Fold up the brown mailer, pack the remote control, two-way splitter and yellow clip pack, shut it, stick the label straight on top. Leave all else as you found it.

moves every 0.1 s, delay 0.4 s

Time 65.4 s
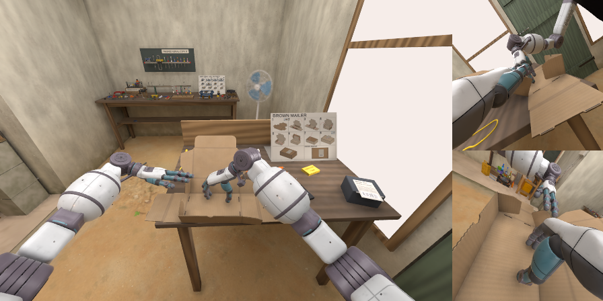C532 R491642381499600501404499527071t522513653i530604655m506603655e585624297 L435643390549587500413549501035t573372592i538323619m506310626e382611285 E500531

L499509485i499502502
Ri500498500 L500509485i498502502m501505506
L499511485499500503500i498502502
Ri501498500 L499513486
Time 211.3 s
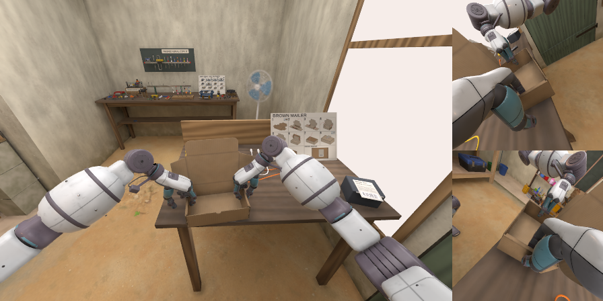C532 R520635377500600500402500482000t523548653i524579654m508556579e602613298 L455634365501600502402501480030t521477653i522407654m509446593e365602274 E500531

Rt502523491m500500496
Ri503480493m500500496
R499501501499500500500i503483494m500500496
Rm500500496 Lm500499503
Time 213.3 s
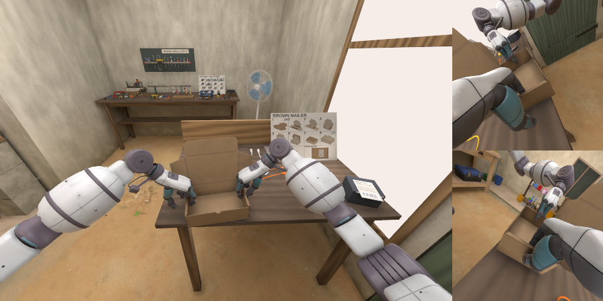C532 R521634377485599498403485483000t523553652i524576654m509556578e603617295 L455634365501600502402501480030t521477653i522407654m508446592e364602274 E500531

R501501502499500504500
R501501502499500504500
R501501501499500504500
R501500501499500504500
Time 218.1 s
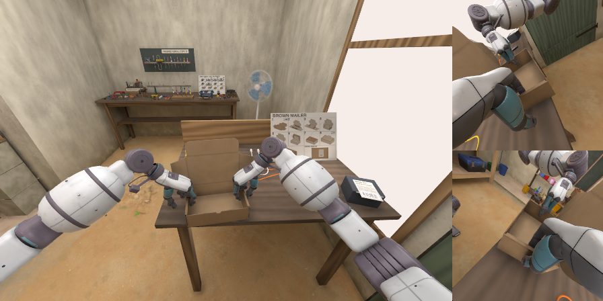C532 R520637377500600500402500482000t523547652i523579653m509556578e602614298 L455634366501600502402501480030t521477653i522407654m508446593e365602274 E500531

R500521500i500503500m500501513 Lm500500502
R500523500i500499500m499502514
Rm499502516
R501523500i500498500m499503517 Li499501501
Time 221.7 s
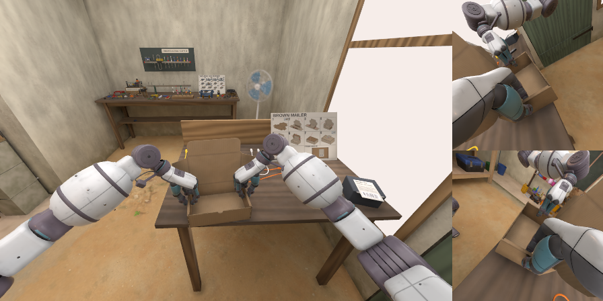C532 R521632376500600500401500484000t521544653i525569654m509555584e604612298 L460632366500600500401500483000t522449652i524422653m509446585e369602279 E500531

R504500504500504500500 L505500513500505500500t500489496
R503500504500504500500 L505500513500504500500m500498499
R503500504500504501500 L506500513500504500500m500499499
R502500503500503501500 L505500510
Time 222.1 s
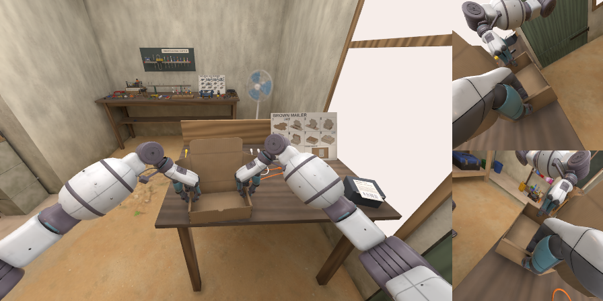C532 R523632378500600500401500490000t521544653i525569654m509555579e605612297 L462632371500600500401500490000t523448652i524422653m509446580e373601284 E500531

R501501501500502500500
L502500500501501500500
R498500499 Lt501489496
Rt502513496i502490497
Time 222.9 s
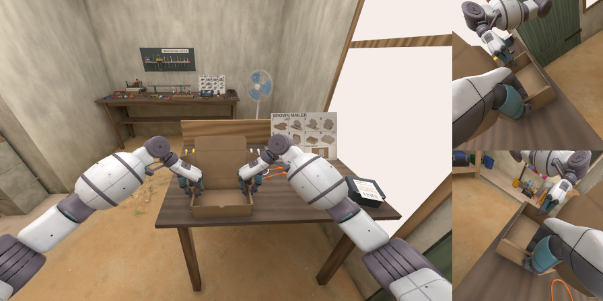C532 R525632380500600500400500496000t522544653i525569654m509556579e606612296 L463632377500600500400500496000t522448652i524422653m509444578e378601289 E500531

Rt500500499i500501500 Lt500500499i500499500
Rt500499500i499502500 Lt500501499i500498500
Rt500496500i499506500m500500501 Lt500506500i499494501m500500502
Rt501492500i499510500m500499506 Lt500516500i498489501m500501507
Rt501489499i499512500m500499505 Lt500523501i498485501m500502509
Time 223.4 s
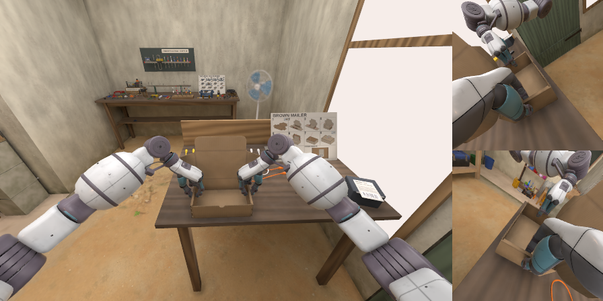C532 R524632380500600500400500496001t521541653i525570654m509556579e606612296 L464632377500600500400500496000t522450652i524421653m509444578e378601289 E500531

Rt500489500i498513500m500499508 Lt500521501i499485501m500501509
Rt499490500i498512500m500501505 Lt499512501m500500507
Ri499509500m500501505 Li499497500
Rt500496500m500500503 Lm500500503
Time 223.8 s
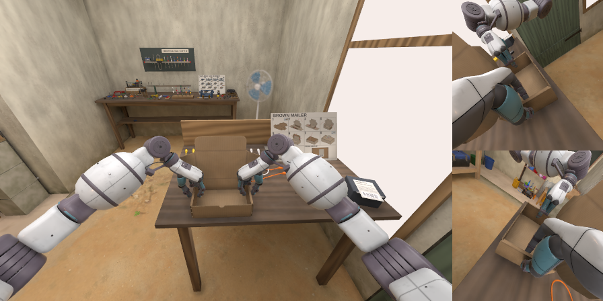C532 R524632380500600500400500496016t522531653i523582654m509554584e606612296 L464632376500600500400500496022t522469653i522407654m509446586e378601289 E500531

Rm500499504 Li500502500
Li500502500
Li500503500
Li500503500
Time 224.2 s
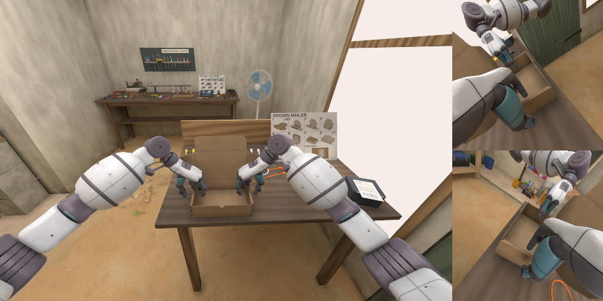C532 R524632380500600500400500496030t521523653i522593654m509555590e606612296 L464632377500600500400500496033t521477653i521401655m509446592e378601289 E500531

Li500503500
Li500503500
hold
hold
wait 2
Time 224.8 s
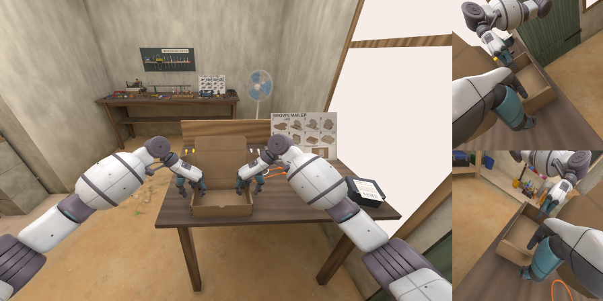C532 R524632380500600500400500496030t521523653i522593654m509554592e606612296 L464632376500600500400500496031t521477653i521406655m509446593e378601289 E500531

hold
R501492500 L500489501
R503480500 L499471501
R504470500 L497457498500501500500
R505468498 L495453493
R505466495500501500500 L494452487e489480503
R506465491 L493451481e486479500
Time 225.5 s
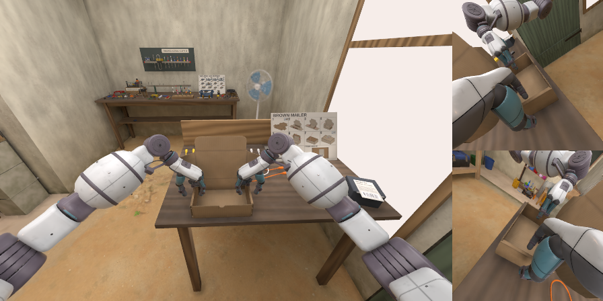C532 R525628380500600500400500496030t521523653i522593654m509554592e606611297 L464626377500600500400500496031t521477653i521407655m509446593e378599290 E500531

R507464487 L491451478499499500500
R507466485 L490452478499498499500
R507466485 L488455480500494499500
R507465485 L486460483501489498500
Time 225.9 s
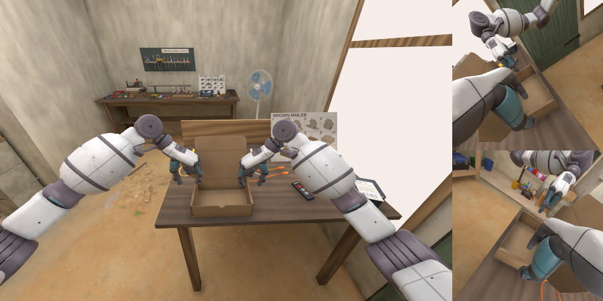C532 R528612377500600500400500497030t521523653i522593654m509554592e609606299 L461603370500600501400500496031t521477653i521407655m509446593e373590291 E500531

R512467486499499500500 L485469488501485497500
R519471489499498500500e521477499 L486480493502483497500
R527482497499497500500e526475496 L487488497502482497500
R534496506499496500500e520485494 L488490498502482497500
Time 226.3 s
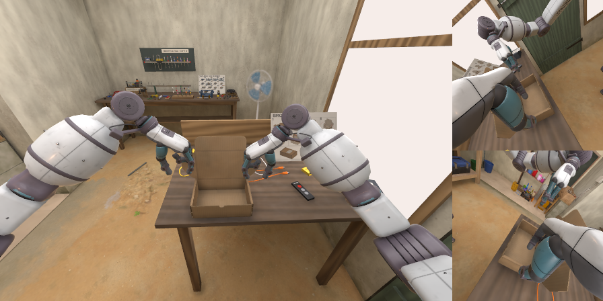C532 R531597370500600500400500497030t521523653i522593654m509554592e613601300 L456584362502600502401502484031t521477653i521407655m509446593e365584288 E500531

R535509512499495500500e512495494 L488490498502482497500
R534514514500495500500 L488489498503481497500
R532516514500495500500e513492494 L487489498503481497500
R532516514500495500500e516485495 L488489497502482497500
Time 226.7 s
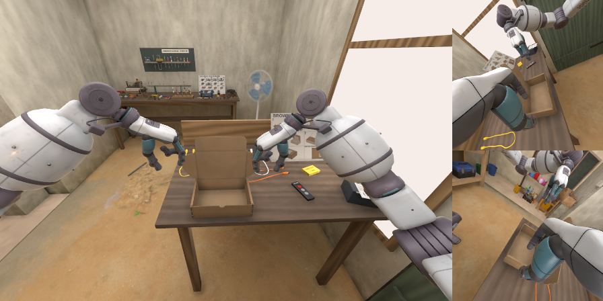C532 R543591370500600500400500491030t521523653i522593654m509554592e621593299 L450578361505600506409507459031t521477653i521407655m509446593e357581279 E500531

R533516515500495499500e512487497 L488489497502482497500
R533516515500495499500 L488490498503482497500
R532517515500495500500 L488491498503482498500e487490483
R532516515500495500500 L488489498503482498500
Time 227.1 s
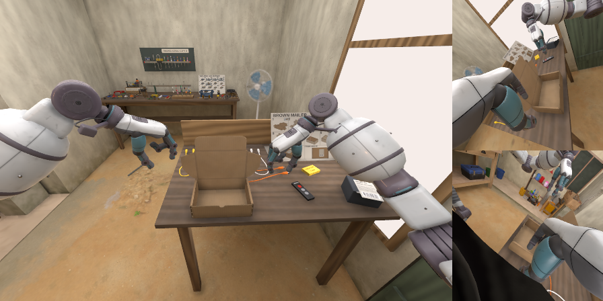C532 R557598377499600500401499484030t521523653i522593654m509554592e627590296 L445573360507599511425513435031t521477653i521407655m509446593e351578271 E500531

R532516514500495499500e504490501 L488488497503482497500
R532516514500495499500e507484502 L488489497503482497500
R532516515501496499500e504486503 L488489497502482498500
R532516515501496499500 L488490498502482498500
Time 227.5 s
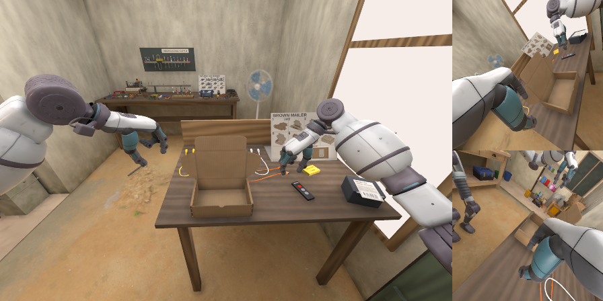C532 R572605383499600499403499476030t521523653i522593654m509554592e629588296 L440568359507598517446518418031t521477653i521407655m509446593e345574264 E500531

R530515514500495499500 L489490498503482498500
R527515513500496499500 L489491498503483498500
R519510509501497499500 L492493499502489498500
R508503504 L497497499500495499500
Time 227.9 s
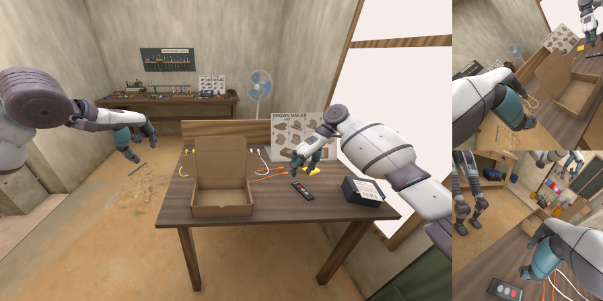C532 R584611389499600500405499470030t521523653i522593654m509554592e630583297 L435564358506597522468523408031t521477653i521407655m509446593e343571260 E500531

hold
hold
hold
hold
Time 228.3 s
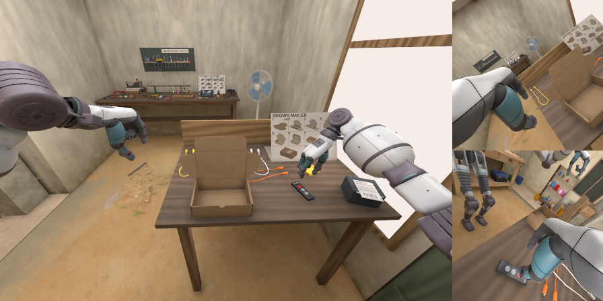C532 R592616393500600500406500466030t521523653i522593654m509554592e628581300 L432561357505597525485526405031t521477653i521407655m509446593e342570259 E500531

hold
R500500499
hold
R500499499
hold
R500500500
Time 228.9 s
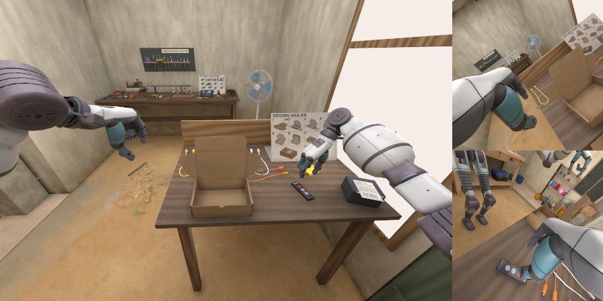C532 R592616393500600500406500466030t521523653i522593654m509554592e628582299 L432561357504597525485526404031t521477653i521407655m509446593e342570260 E500531

Ri500501500
Rt500495501i500507501m499500506
Rt500484502i502519502m498509530
Rt500472501i505525501m497539554
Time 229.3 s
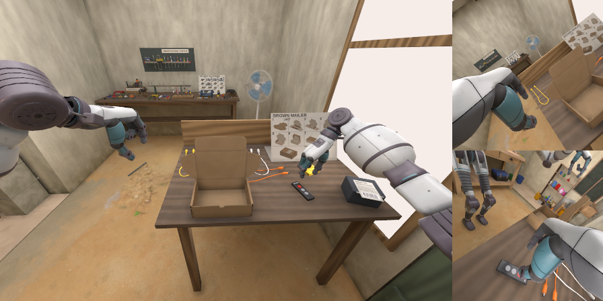C532 R592616392500600500406500466030t521523653i522593654m509554592e628582299 L432561357504597525485526404031t521477653i521407655m509446593e342570260 E500531

Rt501471498i507526498m498569551
Rt501480497i506515498m499557528
Ri503510498m500532506
Rt500496499m500516500
hold
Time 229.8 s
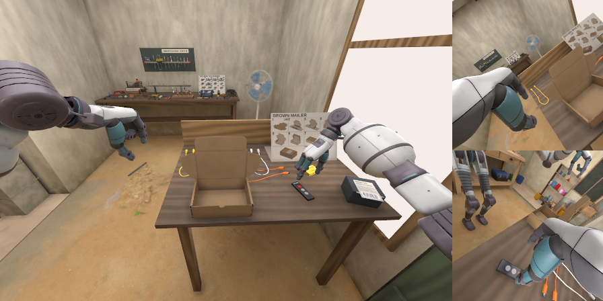C532 R592616392500600500406500466089t521496654i527620656m506591648e628582299 L432561357504597525485526404031t521477653i521407655m509446593e342570260 E500531

R500503500t500501501i500498501m500496500
R500516500t500505501i500495501m500489500
R499529501t500508501i500492500m500489500
R499535501499500501500t500510501i500490500m500491500
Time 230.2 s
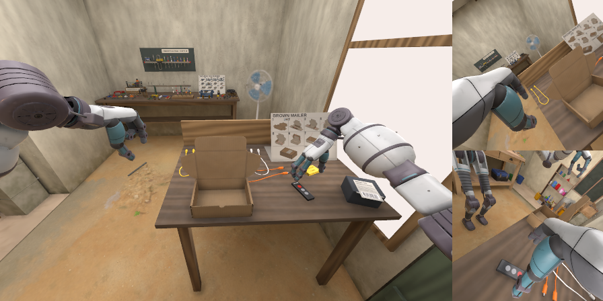C532 R592616392500600500406500466119t522487652i530628654m506628655e628582299 L432561357504597525485526404031t521477653i521407655m509446593e342570260 E500531

R499534501t500511501i500490500m500491500
R500529500i500490500m500490500
R500524500i500490500m500489500e500506497
R500520500t499502498i500490500m500489500
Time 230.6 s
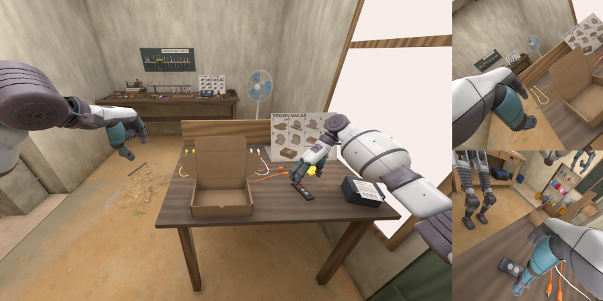C532 R592628393499600499406499466100t522495653i529617655m506614655e627586299 L432561357504597525485526404031t521477653i521407655m509446593e342570260 E500531

R500517500t500505499i500490500m500495500
R499516500t500508500i500496500m500495500
R500515500t500510500i500496500
R500509500t500511500i501496500 L500500500
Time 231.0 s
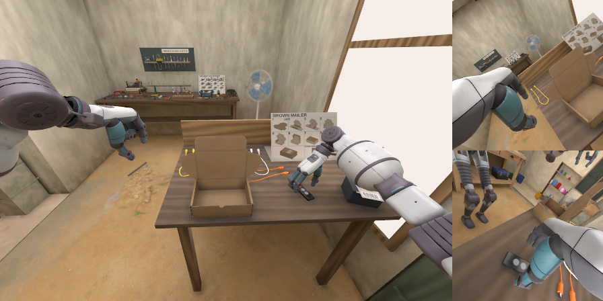C532 R592638393499600499406499466079t521503654i529604655m506601655e626589298 L432561357504597525485526405031t521477653i521407655m509446593e342570260 E500531

Rt500501500i500498500
Rt500508499i500491499m500496499
Rt500501500i500499500m500499500
Rt500504500i500499500m500499500
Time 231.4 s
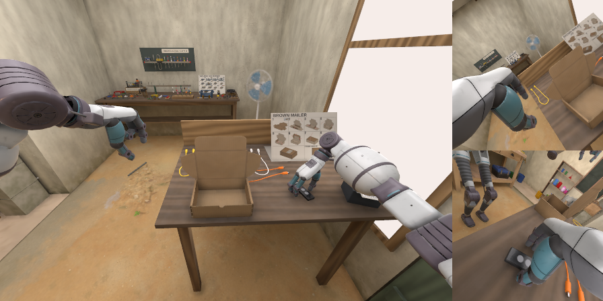C532 R591643393499600499406499466063t522515654i530598655m506598655e624591298 L432561357504597525485526404031t521477653i521407655m509446593e342570260 E500531

Rt500504500i500498500m500496500
Rt500505500i500495500m500495500
Rt500505500i500495500m500495500
Rt500505500i500495500m500495500
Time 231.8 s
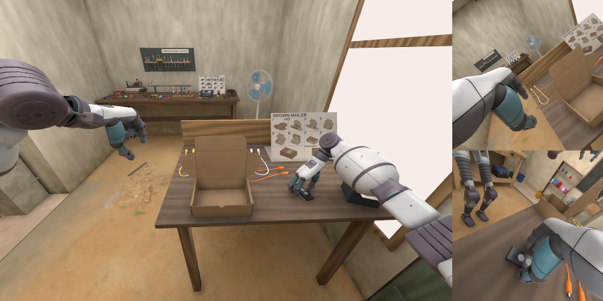C532 R591643393500600499406499466058t522517653i530595655m506596654e625591298 L432561357504597525485526405031t521477653i521407655m509446593e342570260 E500531

Rt500504500i500495500m500495500
Rt500504500i500495500m500495500
Rt500505500i500495500m500495500
Rt500505500i500495500m500495500
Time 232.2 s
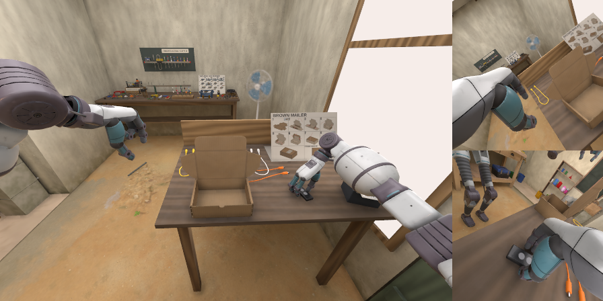C532 R591643393500600499406499466044t522524653i530588655m506589654e625591298 L432561357504597525485526404031t521477653i521407655m509446593e342570260 E500531

Rt499500500i500499500m500495500
Rt500504499i500498499m500500499
R500501500t500508498i500496499m500499499
Rt501513498i500493499m500498499
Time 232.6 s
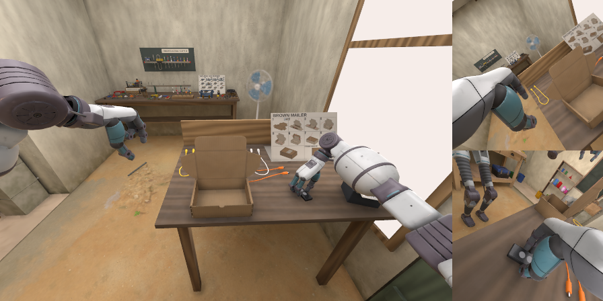C532 R591643393500600499406499466037t522526654i530584655m506583655e625591298 L432561357504597525485526404031t521477653i521407655m509446593e342570260 E500531

hold
Ri500492498m500496499
hold
hold
R500490500
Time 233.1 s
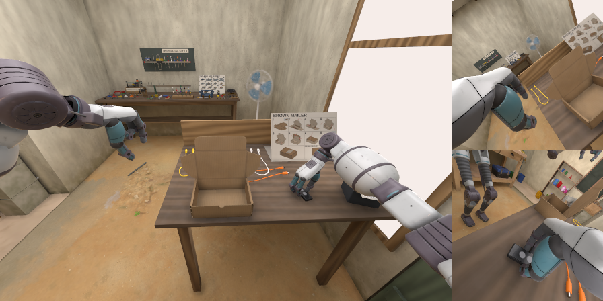C532 R591643393500600499406499466036t522528653i530584655m506584654e625591298 L432561357504597525485526404031t521477653i521407655m509446593e342570260 E500531

R500477500
R500463500
R499455499
R493451499500501500500e506483503
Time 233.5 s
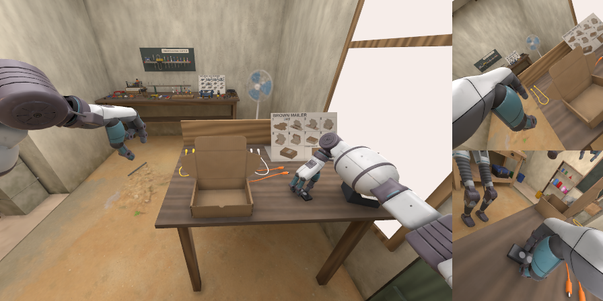C532 R591642393500600499406499466035t522527653i530583655m506583654e625591298 L432561357504597525485526404031t521477653i521407655m509446593e342570260 E500531

R485455496500502500500e506486501
R470467493500504500500e503496499
R457480490500506500500e500506497
R450489488499507500500e498511497
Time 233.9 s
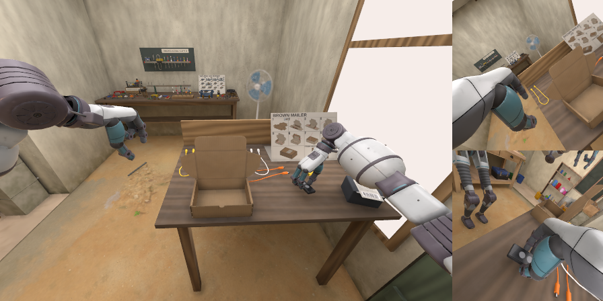C532 R591626393500600500406499466035t522527653i530583655m506583654e627585299 L432561357504597525485526404031t521477653i521407655m509446593e342570260 E500531

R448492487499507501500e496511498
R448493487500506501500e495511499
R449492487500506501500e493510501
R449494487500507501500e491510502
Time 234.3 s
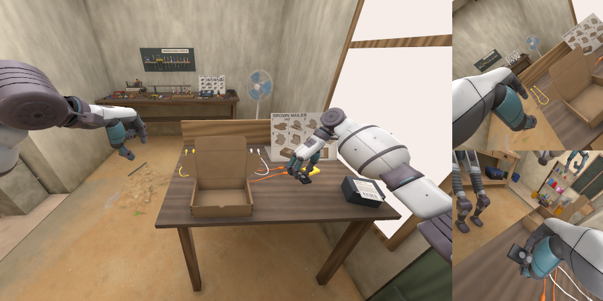C532 R574612388501600500403501474035t521527653i530583655m506583654e628585298 L432561357504597525485525404031t521477653i521407655m509446593e342570260 E500531

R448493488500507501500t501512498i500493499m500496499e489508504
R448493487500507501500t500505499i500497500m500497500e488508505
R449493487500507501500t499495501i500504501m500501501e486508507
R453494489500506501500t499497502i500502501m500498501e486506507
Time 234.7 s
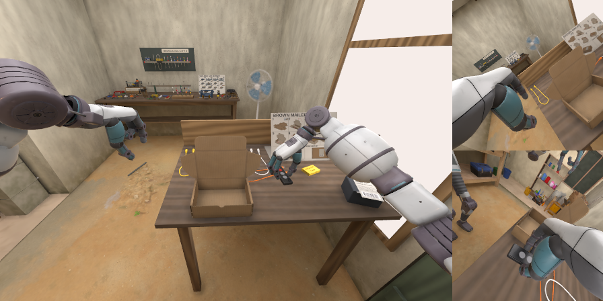C532 R552609382501600500401501484023t522536652i530577653m506580653e625589298 L432561357504597525485526404031t521477653i521407655m509446593e342570260 E500531

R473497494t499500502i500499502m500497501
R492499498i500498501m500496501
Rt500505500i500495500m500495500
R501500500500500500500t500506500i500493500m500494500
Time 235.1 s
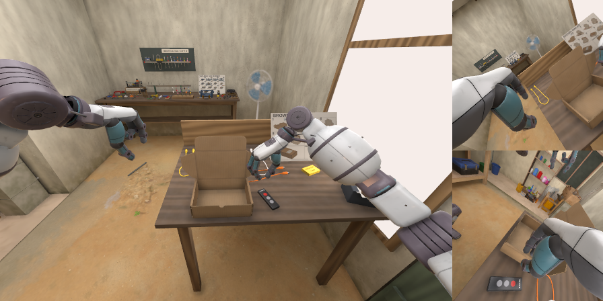C532 R532606377500600500400500493021t522537652i530577654m506579654e619592301 L432561357504597525485525404031t521477653i521407655m509446593e343570260 E500531

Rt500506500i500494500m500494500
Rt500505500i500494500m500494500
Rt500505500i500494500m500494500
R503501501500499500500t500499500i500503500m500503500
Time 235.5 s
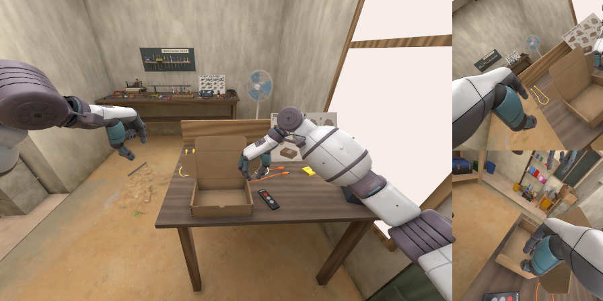C532 R528606376500600499400500495012t522541653i530573655m506573655e618592302 L432561357504597525485526404031t521477653i521407655m509446593e342570260 E500531

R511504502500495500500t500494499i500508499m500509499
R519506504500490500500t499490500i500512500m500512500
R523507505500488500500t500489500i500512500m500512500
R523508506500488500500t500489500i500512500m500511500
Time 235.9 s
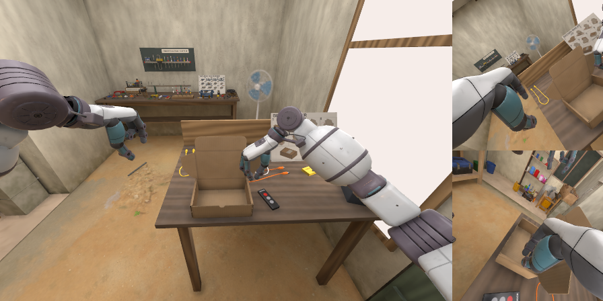C532 R528606376500600500400500494000t522546654i530567655m506567655e618592302 L432561357504597525485526405031t521477653i521407655m509446593e343570260 E500531

R523508505500489500500t500489500i500511500m500511500
R523508505500489500500t500489500i500511500m500511500
R522511505500488500500t500489500i500511500m500511500
R520516505500489500500t500492500
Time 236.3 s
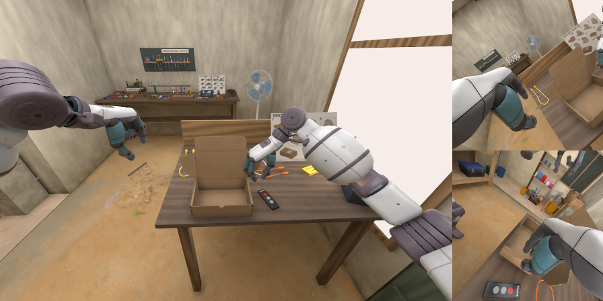C532 R536608378500600500402500480025t521535653i530580655m506581655e619591302 L432561357504597525485526405031t521477653i521407655m509446593e342570260 E500531

R515523503500492499500
R509529502500496499500
R503533501
R501534500e500509495
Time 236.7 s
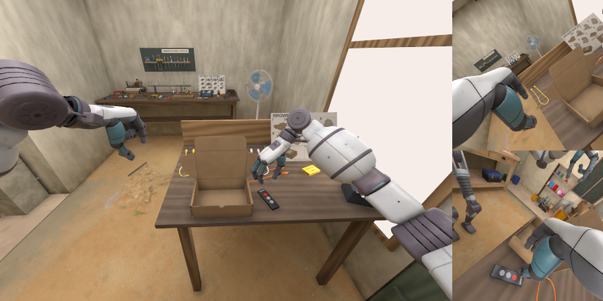C532 R546613380499600500407499463052t521522653i530595655m506595655e619591302 L432561357504597525485526405031t521477653i521407655m509446593e342570260 E500531

R500530499
R500526500500500500500
R500524500
R500521500
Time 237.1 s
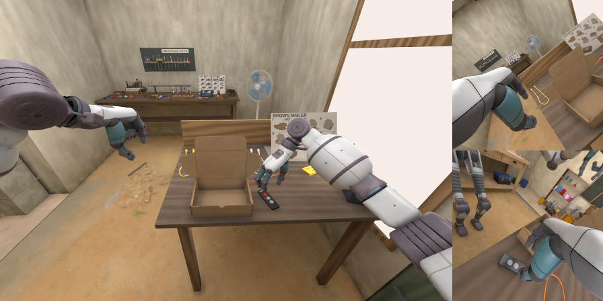C532 R549628381500600500409500458057t521519653i530597655m506597655e619595300 L432561357504597525485526404031t521477653i521407655m509446593e342570260 E500531

R500519500
R500517500
R500510500
hold
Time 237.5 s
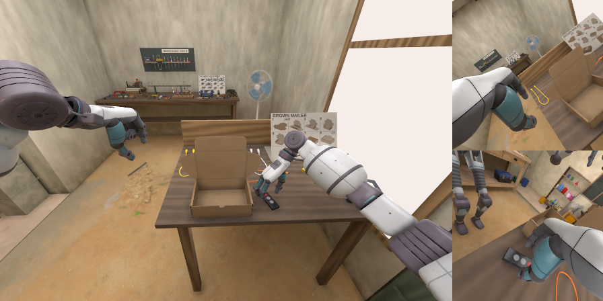C532 R549637381500600500409499458057t521519653i530597655m506597655e618599298 L432561357504597525485526404031t521477653i521407655m509446593e342570260 E500531

hold
Rt500504500i500498500m500498500
Rt500507500i500495500m500495500
Rt500506500i500495500m500495500
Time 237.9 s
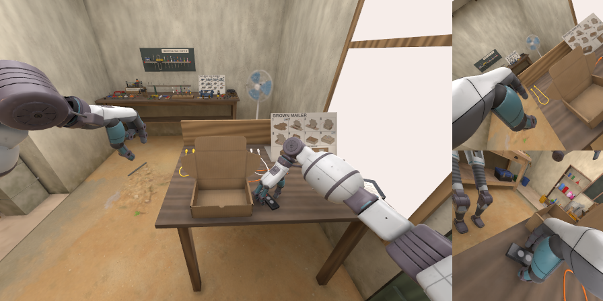C532 R549643381500600500409500458057t521519653i530597655m506597654e617601297 L432561357504597525485526405031t521477653i521407655m509446593e342570260 E500531

Rt500505500i500494500m500495500
Rt500504500i500494500m500495500
Ri500494500m500495500
Rt500504500i500494500m500495500
Rt500504500i500494500m500495500
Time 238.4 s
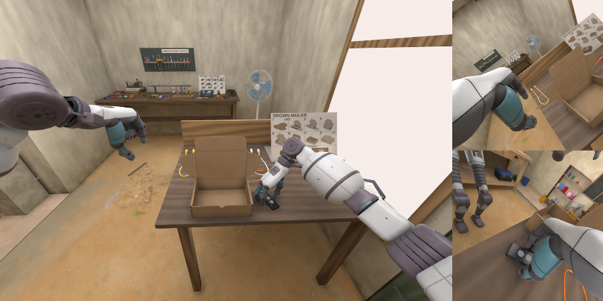C532 R549643381500600500409500458045t521526653i530592655m506592654e617601297 L432561357504597525485526404031t521477653i521407655m509446593e342570260 E500531

Rt500499500i500499500m500495500
Rt500505499i500496499m500499499
Rt501513497i500493498m500498499
Rt501520495i500489497m500497498
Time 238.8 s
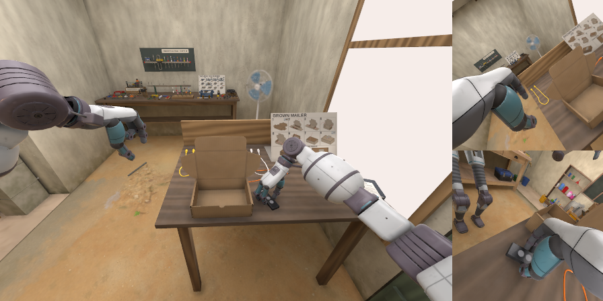C532 R549643381500600500409500458038t521528654i530586655m506586655e617601297 L432561357504597525485526404031t521477653i521407655m509446593e342570260 E500531

Ri500489497m500495498
Ri500487497m500494498
hold
hold
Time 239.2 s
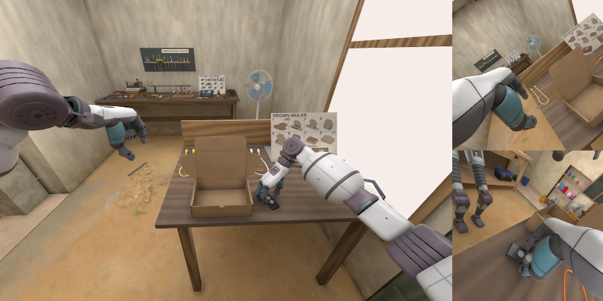C532 R549643381500600500409500458035t521529653i530585655m506586654e617601297 L432561357504597525485526404031t521477653i521407655m509446593e342570260 E500531

Rt501512498i500491498m500496499
Rt500504500i500498500m500499500
Rt500499500i500501500m500501500
hold
Ri500501500m500501500
Rt500500499i500501500m500501500
